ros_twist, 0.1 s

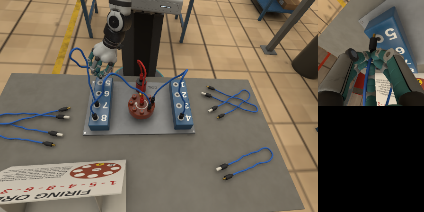R 513 -152 933, 22 -41 -88, 97 16 16, 12, tips 0 -13 147, 14 -4 146, 8 11 147, -9 13 144, -14 -4 144. Base. Camera 1055 63 1537, -54 9 -84, -2 99 12

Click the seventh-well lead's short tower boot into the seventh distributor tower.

twist: {linear: {x: 0.011, y: -0.012, z: -0.022}, angular: {x: 0.39, y: 0.20, z: 0.00}}
gripper: {position: 0.005}
thumb: {thumb_x: 0.000, thumb_y: 0.040, thumb_z: -0.010}
index: {index_x: -0.048, index_y: 0.021, index_z: -0.033}
middle: {middle_x: -0.029, middle_y: -0.048, middle_z: -0.020}
ring: {ring_x: 0.037, ring_y: -0.047, ring_z: -0.007}
little: {little_x: 0.048, little_y: 0.004, little_z: -0.007}
cmd_vel: {linear: {x: 0.000, y: 0.000}, angular: {z: 0.00}}
